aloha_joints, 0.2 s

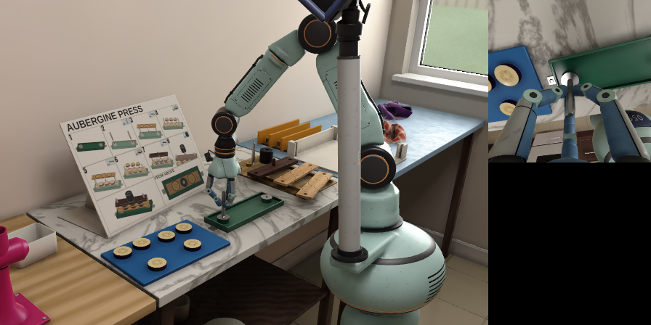R joints -29 16 122 -7 36 167, 335 194 66, 0 0 -100, -68 -73 1, 7, tips 0 -11 145, 10 7 145, -10 6 145. Torso joints 274. Base. Camera -595 1218 721, 60 -72 -36, -75 -65 5
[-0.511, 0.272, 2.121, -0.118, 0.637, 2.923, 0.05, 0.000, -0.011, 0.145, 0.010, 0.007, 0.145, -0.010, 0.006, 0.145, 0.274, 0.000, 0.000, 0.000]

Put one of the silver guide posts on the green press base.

[-0.509, 0.274, 2.120, -0.118, 0.635, 2.921, 0.08, 0.000, -0.014, 0.145, 0.013, 0.008, 0.145, -0.012, 0.007, 0.145, 0.274, 0.000, 0.000, 0.000]
